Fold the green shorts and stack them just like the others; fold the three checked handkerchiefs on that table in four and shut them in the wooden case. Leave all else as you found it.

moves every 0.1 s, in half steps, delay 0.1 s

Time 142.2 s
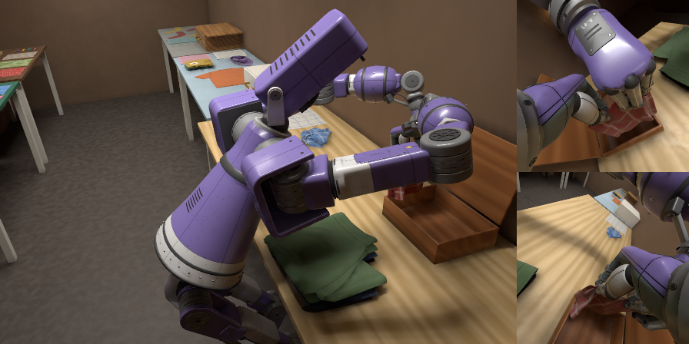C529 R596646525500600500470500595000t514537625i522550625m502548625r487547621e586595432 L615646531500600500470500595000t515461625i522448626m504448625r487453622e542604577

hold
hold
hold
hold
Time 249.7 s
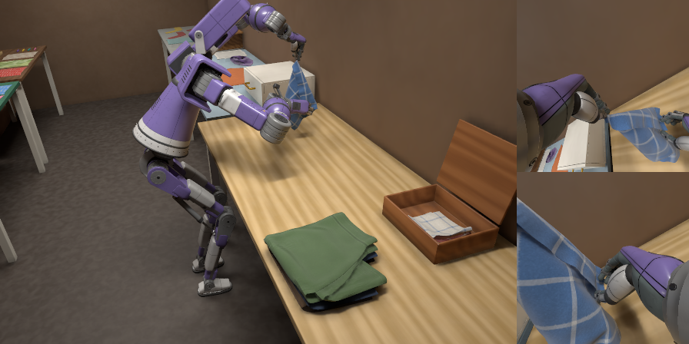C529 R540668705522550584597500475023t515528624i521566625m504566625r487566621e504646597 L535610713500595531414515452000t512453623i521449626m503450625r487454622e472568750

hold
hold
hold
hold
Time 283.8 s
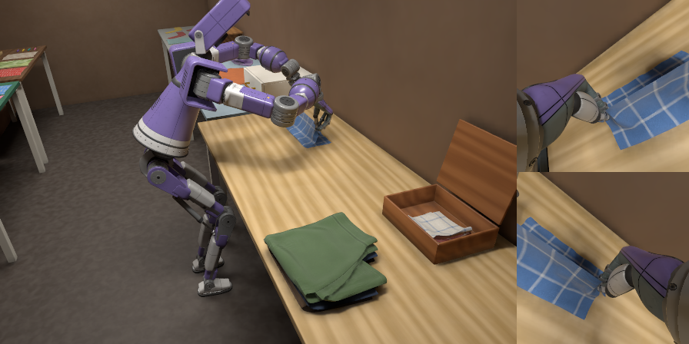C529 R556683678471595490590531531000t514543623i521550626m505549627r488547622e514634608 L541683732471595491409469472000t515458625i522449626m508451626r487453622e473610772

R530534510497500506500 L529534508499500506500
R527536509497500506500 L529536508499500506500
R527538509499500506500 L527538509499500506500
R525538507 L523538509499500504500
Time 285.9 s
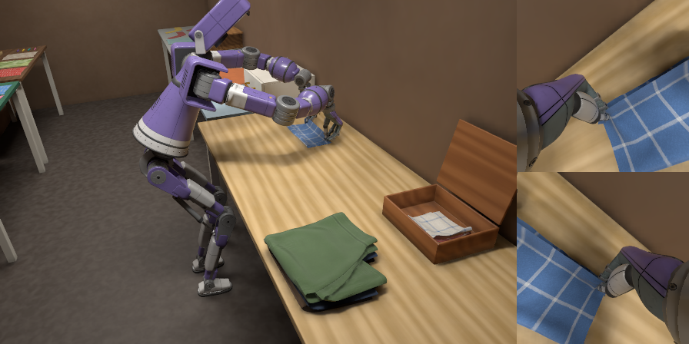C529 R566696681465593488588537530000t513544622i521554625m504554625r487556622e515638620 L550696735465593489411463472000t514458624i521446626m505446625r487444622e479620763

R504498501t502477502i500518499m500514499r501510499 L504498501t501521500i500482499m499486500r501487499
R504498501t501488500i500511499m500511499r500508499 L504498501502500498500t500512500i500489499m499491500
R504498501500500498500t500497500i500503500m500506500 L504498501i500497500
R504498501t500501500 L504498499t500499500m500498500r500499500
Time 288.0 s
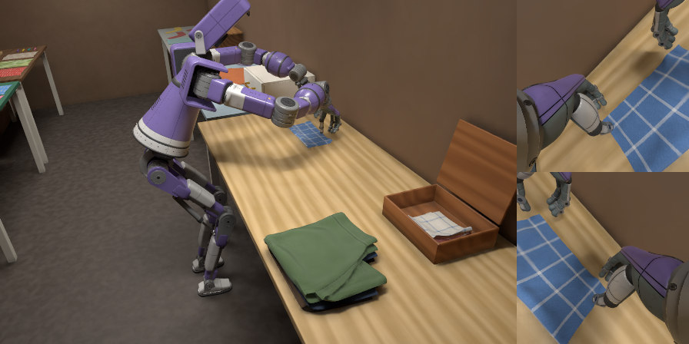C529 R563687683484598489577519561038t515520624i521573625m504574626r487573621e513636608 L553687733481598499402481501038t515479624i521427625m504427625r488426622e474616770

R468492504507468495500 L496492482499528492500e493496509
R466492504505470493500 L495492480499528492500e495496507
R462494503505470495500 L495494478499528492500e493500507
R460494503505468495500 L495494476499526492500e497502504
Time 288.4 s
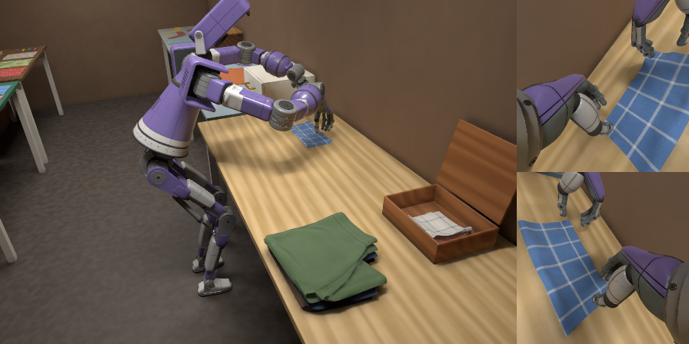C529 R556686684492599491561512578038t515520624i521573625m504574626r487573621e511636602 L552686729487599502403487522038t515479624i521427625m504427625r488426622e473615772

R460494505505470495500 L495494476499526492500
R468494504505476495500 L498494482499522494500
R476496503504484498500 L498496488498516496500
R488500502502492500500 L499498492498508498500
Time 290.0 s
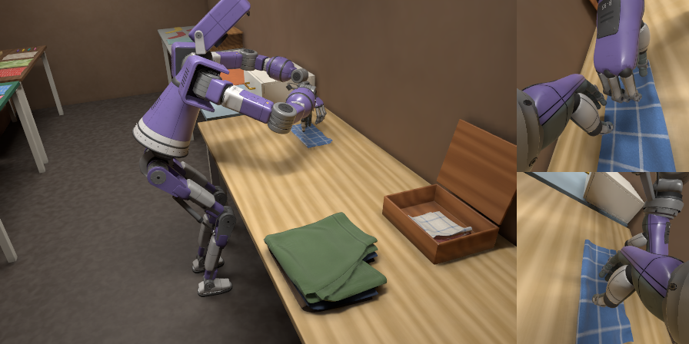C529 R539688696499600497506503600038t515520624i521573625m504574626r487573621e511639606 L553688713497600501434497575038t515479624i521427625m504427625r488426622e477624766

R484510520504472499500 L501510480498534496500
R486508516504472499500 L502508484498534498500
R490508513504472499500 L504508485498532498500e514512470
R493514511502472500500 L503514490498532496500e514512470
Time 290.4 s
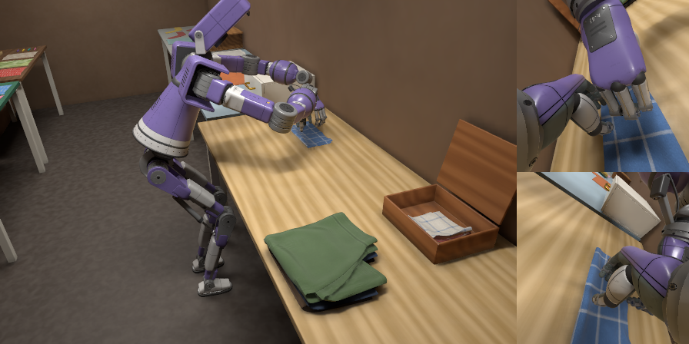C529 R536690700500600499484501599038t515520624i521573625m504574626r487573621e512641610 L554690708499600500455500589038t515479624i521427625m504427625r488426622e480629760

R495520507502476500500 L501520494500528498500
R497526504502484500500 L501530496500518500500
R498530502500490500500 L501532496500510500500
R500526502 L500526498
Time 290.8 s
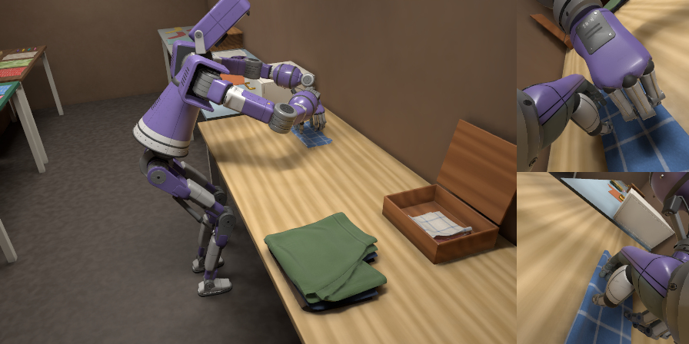C529 R535695701500600500471500596038t515520624i521573625m504574626r487573621e512644614 L554695707500600499469501595038t515479624i521427625m504427625r488426622e482633753

R500518502 L500518500
R500516500 L500514500
R500516498 L500512500
L502508500
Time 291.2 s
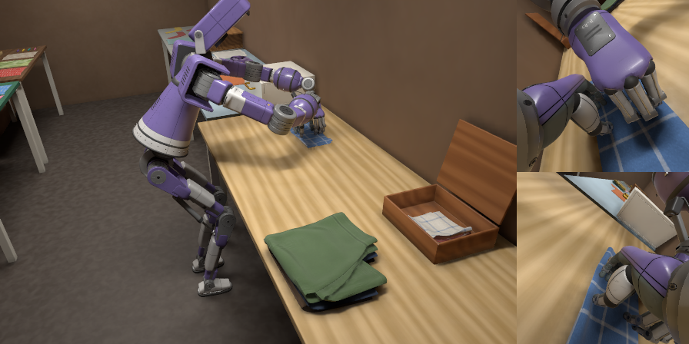C529 R535699702500600500470500596038t515520624i521573625m504573625r487573621e511645614 L554699707500600499470501595038t515479624i521427625m504427625r488426622e482634752

hold
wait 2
Rt500506500i500495500m500495500r500495500 Lt500495500i500504500m500504500r500505500
hold
Rt500506500i500495500m500495500r500495500 Li500504500m500505500r500505500
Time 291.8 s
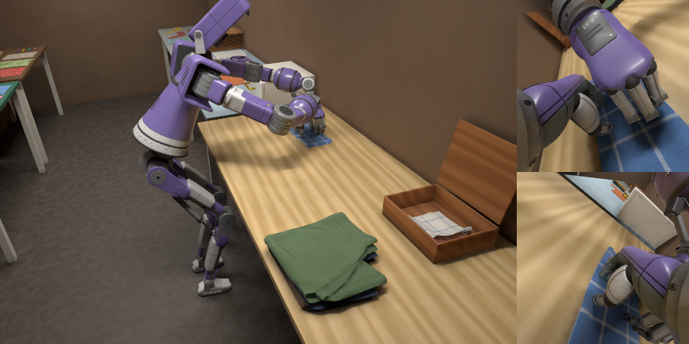C529 R535699701500600500471500596035t515522625i521571625m504571625r487571621e511645614 L554699707500600499470501595035t515479624i521429625m504429625r488429622e482634752

Rt500505500i500495500m500495500r500495500 Lt500496500i500504500m500505500r500505500
Rt500505500i500495500m500495500r500495500 Lt500496500i500504500r500505500
Rt500505500i500495500m500495500r500495500 Li500504500m500505500r500505500
Rt500505500i500494500m500495500r500495500 Lt500496500i500504500m500505500r500505500
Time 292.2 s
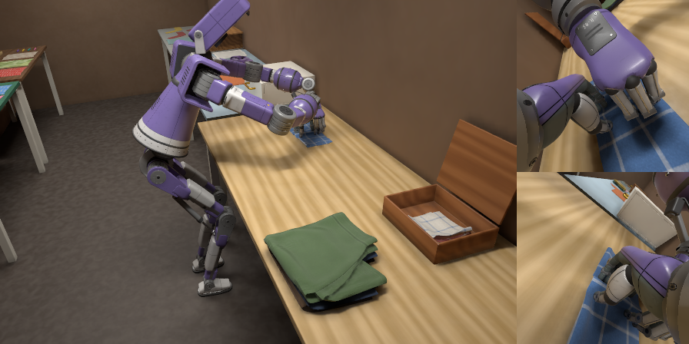C529 R535699701500600500471500596023t515527625i521565626m504565625r487565621e511645614 L554699707500600499470501595026t515475624i521434625m504434625r488435622e482634752

Rt500505500i500494500m500495500r500495500 Lt500495500i500504500m500505500r500505500
Rt500506500i500494500m500495500r500495500 Li500505500m500505500r500505500
Rt500506500i500494500m500494500r500495500 Lt500495500i500505500m500505500r500505500
Rt500506500i500494500m500494500r500495500 Lt500495500i500505500m500505500r500505500
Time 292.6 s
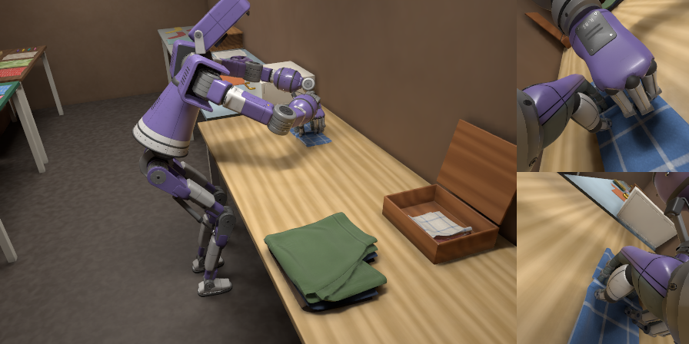C529 R535699701500600500471500596012t515532625i521559626m504559626r487559622e511645614 L554699707500600499470501595017t515471624i521439625m504440625r488441622e482634752

R500506500502500502500t500507500i500494500m500494500r500495500 Lt500495500i500505500m500505500r500505500
Rt500507499i500493499m500494499r500495500 Lt500495500i500505500m500505500r500505500
R502506500500500500500t501508499i500493498m500494499r500495500 Lt500494500i500505500m500505500r500505500
Rt501502499i500493498m500494499r500495500 Lt500494500i500506500m500505500r500505500
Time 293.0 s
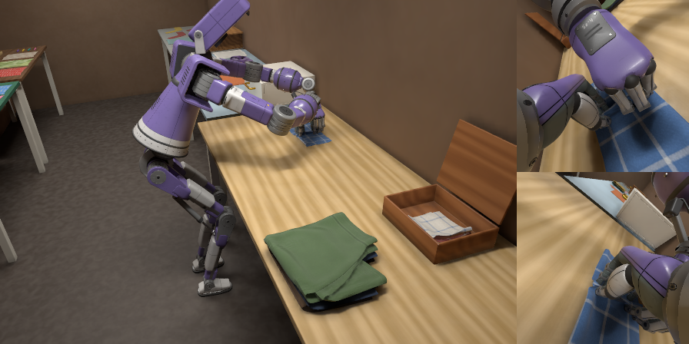C529 R535698701500600501470499596002t514536625i521553626m504553626r487553622e511645614 L554699707500600499470501595008t515468625i521444626m504446626r488447622e482634752

Rt501504499i499497499m500496500r500495500 Li500506499m500506499r500505500
Rt502517495i498491497m500496498 Lt500497499i500508498m500506499
Rt503529489i498485494m501494496 Lt500487496m500504498
Rt505537482i498479490m501491494 Lt502475491i498512495m501506496
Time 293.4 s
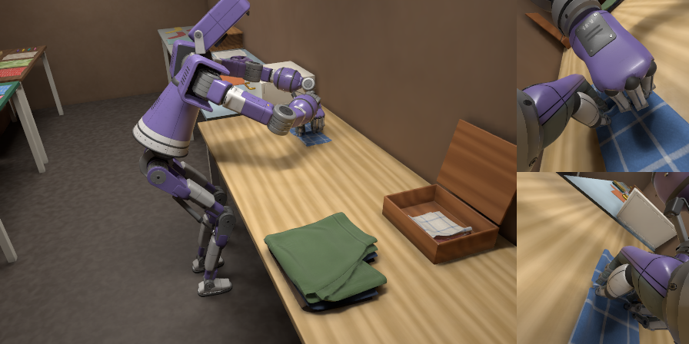C529 R535698702500600501470499595000t514538625i521552626m504550626r487548622e511645615 L554698707500600499470501595003t515468626i522449626m504450626r488453622e482634752

Lt503464485i498517492m501509495
Ri497479490 Lt504463483i498518491m501510495
Lt504465483i499519491
R498508498t505534483
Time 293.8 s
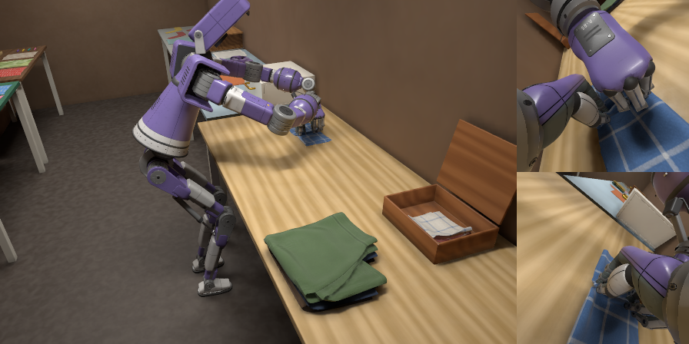C529 R535698702500600501470499596000t514540625i522552626m504551626r487547622e511645615 L554699707500600499470501595000t516463625i521449626m504452624r488453622e482634752

hold
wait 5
R498506498 L498504502
R498500498 L498500502
R500494498 L500492502
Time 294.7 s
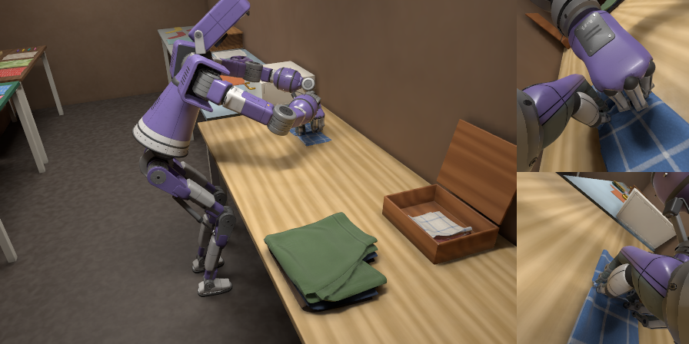C529 R535698702500600501470499595000t514541624i522552626m504551626r487547622e511645614 L554698707500600499470501595000t516463625i522449626m504452624r488453622e482634752

R500484498 L500480502
R500474500 L500472502
R500468500 L500470502
R498470498498500500500 L500472502
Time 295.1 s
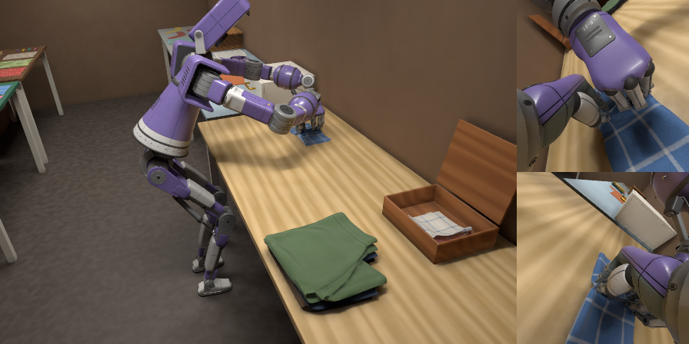C529 R535693702500600501470499596000t514541624i522552626m504551626r487547622e512643614 L554693707500600499470501595000t516462625i522449626m504452624r488453622e482632754

R500476500 L502476500
R500484500 L500484500
R498492500 L500492500
hold
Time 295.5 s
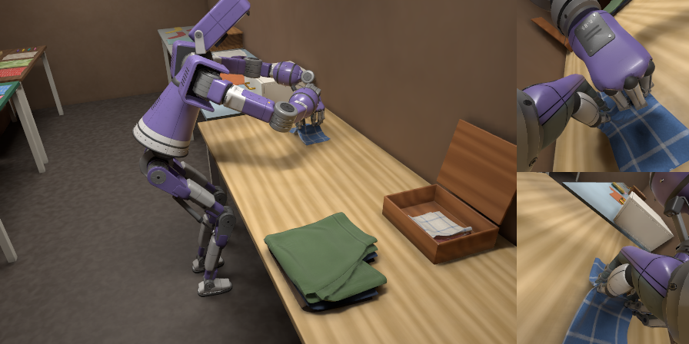C529 R535689701500600500470500596000t514541624i522552626m504551626r487548622e512642614 L554689707500600499470501595000t516462625i522449626m504452624r488453622e482630755

R500500500
hold
R500498500 L500498500
R500486500 L500486500
R498472500e507482495 L500472502e501478508
R498456500 L500454502
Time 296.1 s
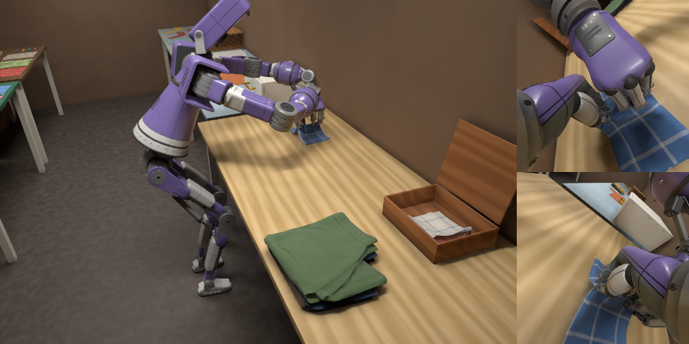C529 R535687701500600500470500595000t514541624i522552626m504551626r487548622e513640613 L554687707500600499470501595000t516462625i522449626m504452624r488453622e482628756

R500444500 L498444500
R498438500 L498438502
R498436502 L500436502
R498436502 L500438502502502500500
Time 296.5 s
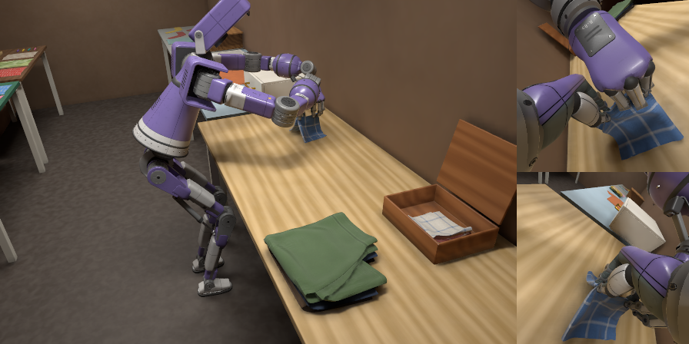C529 R535675702500600500470500595000t514541624i522552626m504551626r487548622e515634613 L554675707500600499470501595000t516462625i522449626m504452624r488453622e482621759

R499436504 L499438504
R495440509 L497438508500500500500e497462510
R492442515e510468513 L494440515
R489442524e511466521 L489442524
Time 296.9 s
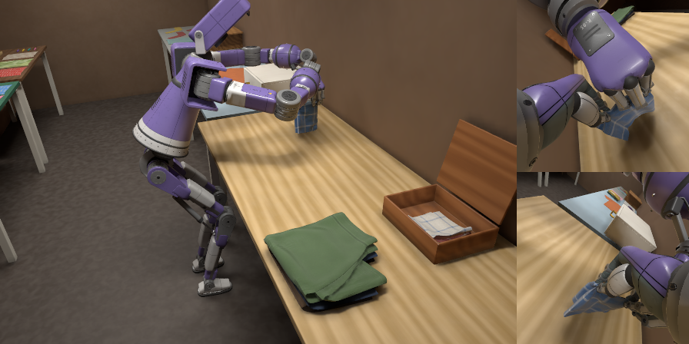C529 R534661703500600500470500596000t514541624i522552626m504551626r487548622e517628615 L553661709500600500470500595000t516462625i522449626m504452624r488453622e481613761

R486448530e509470527 L486448532
R484454536 L485452538
R485458538 L485458538
R486466534 L486468534
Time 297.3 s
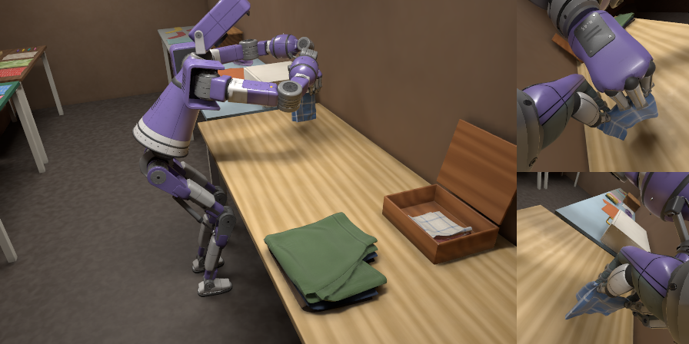C529 R531650710500600500470500595000t514541624i522552626m504551626r487548622e519622622 L550649716501600500470500595000t516462625i522449626m504452624r488453622e477608766

R489476526 L489478526
L496488513
R498498502
hold
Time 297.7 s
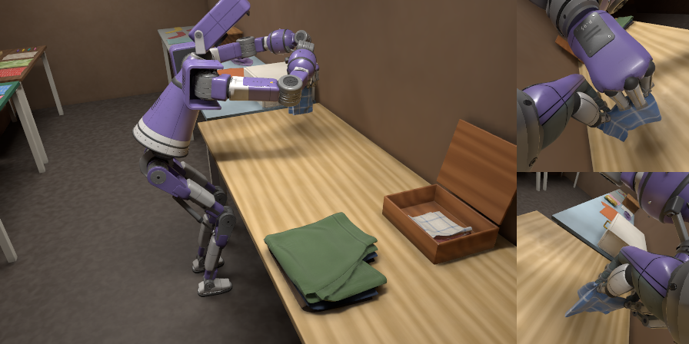C529 R529646715500600500470500595000t514541624i522552626m504551626r487548622e520620626 L548645720500600500470500595000t516462625i522449626m504452624r488453622e476607768

R500500500
hold
hold
hold
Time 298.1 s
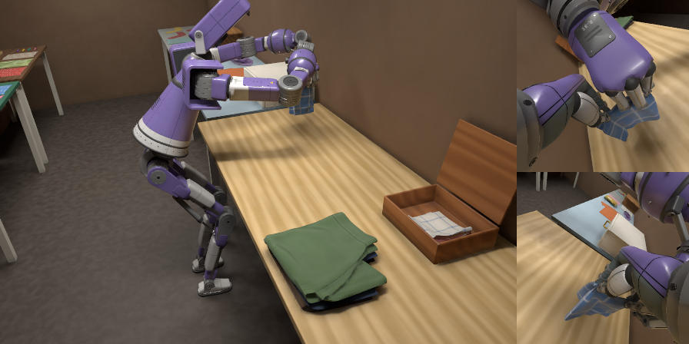C529 R529646715500600500470500595000t514541624i522552626m504551626r487548622e520620626 L549645720500600500470500595000t516462625i522449626m504452624r488453622e476607768

hold
hold
hold
hold
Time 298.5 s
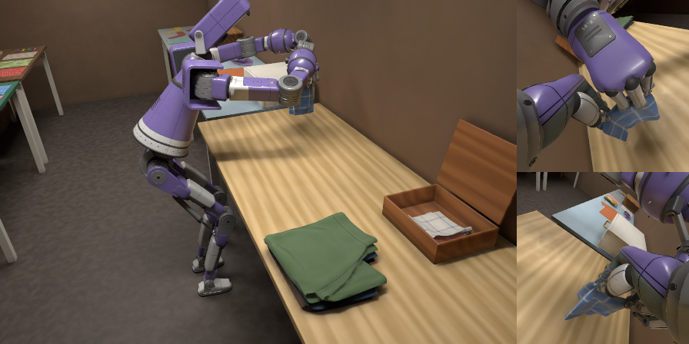C529 R529646715500600500470500595000t514541624i522552626m504551626r487548622e520620626 L549645720500600500470500595000t516462625i522449626m504452624r488453622e476607768

hold
L500500502
hold
hold
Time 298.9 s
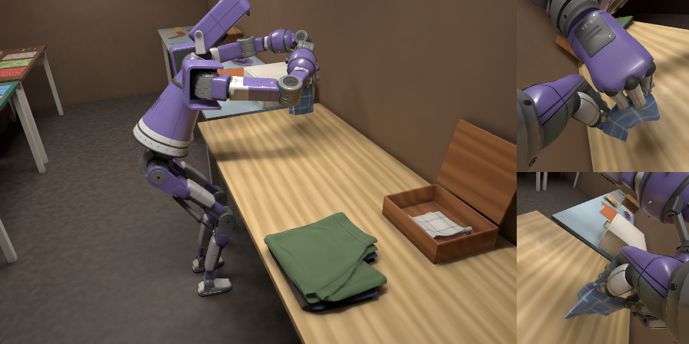C529 R529646715500600500470500595000t514541624i522552626m504551626r487548622e520620626 L549645720500600500470500595000t516462625i522449626m504452624r488453622e476607768

L500500500
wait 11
B500498500
B500496500
B500494500
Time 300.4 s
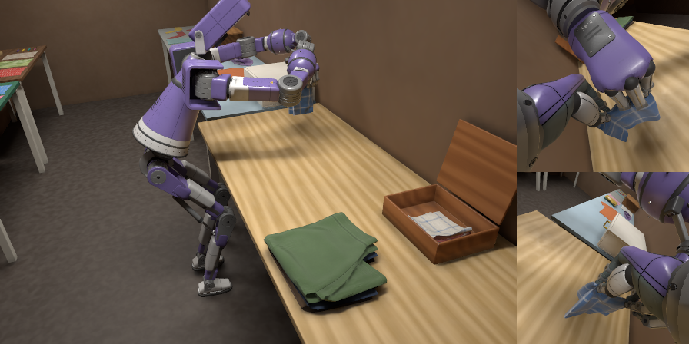C529 R529646714500600500470500595000t514541624i522552626m504551626r487548622e520620625 L549645720500600500470500595000t516462625i522449626m504452624r488453622e476607768

B500493500
B501491500
B501489500
B500488500
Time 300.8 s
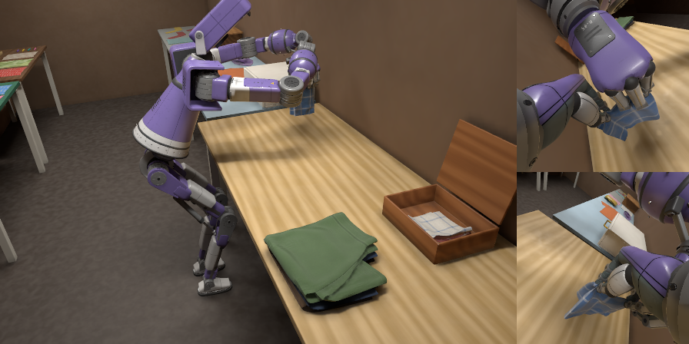C529 R531646711500600500470500595000t514541624i522552626m504551626r487548622e521620621 L550645717500600500470500595000t516462625i522449626m504452624r488453622e478607764

B500486500
B501484500
B501483500
B501481500
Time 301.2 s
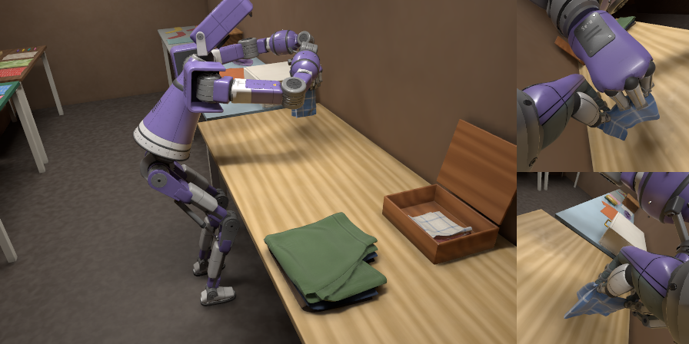C529 R533646705500600500470500595000t514541624i522552626m504551626r487548622e523620615 L552645711500600500470500595000t516462625i522449626m504452624r488453622e480607758

B500479500
B500478500
B501477500
B501476500
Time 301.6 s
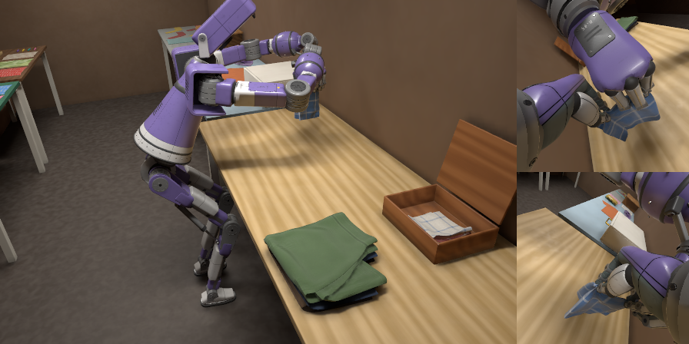C529 R536646696500600500470500595000t514541624i522552626m504551626r487548622e526620606 L555645702500600500470500595000t516462625i522449626m504452624r488453622e483607748

B501474500
B501472500
B501470500
B501470500
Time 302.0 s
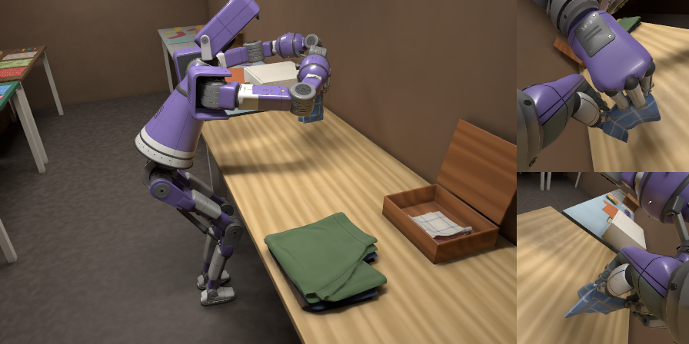C529 R540646685500600500470500595000t514541624i522552626m504551626r487548622e530620594 L559645691500600500470500595000t516462625i522449626m504452624r488453622e487607737

B501469500
B501468500
B501466500
B501465500
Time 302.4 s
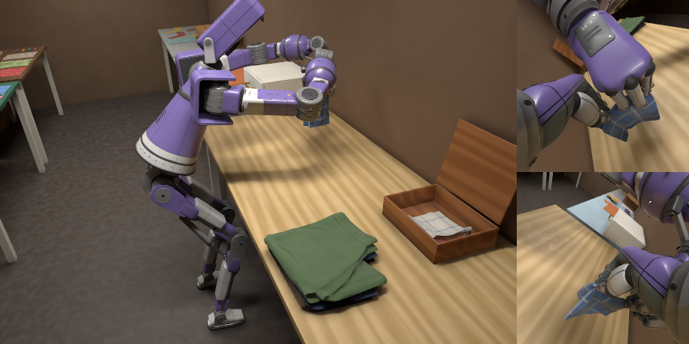C529 R544646672500600500470500595000t514541624i522552626m504551626r487548622e535620581 L563645677500600500470500595000t516462625i522449626m504452624r488453622e491607723

B502465500
B502465500
B501464500
B501462500
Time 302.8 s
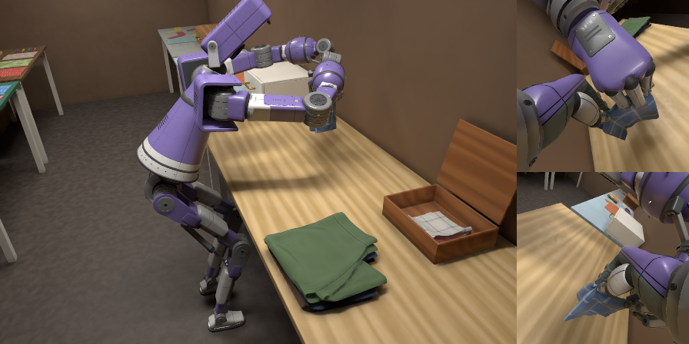C529 R549646657500600500470500595000t514541624i522552626m504551626r487548622e540620566 L569646663500600500470500595000t516462625i522449626m504452624r488453622e497607709

B501461500
B501462500
B502460500
B502460500
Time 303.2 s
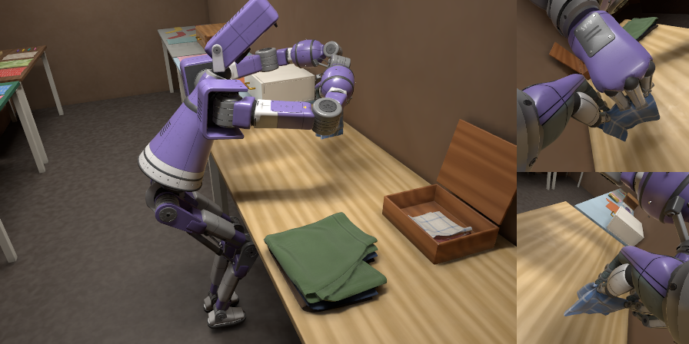C529 R555646641500600500470500595000t514541624i522552626m504551626r487548622e546620549 L574645646500600500470500595000t516462625i522449626m504452624r488453622e502607692

B501460500
B501460500
B502460500
B502459500
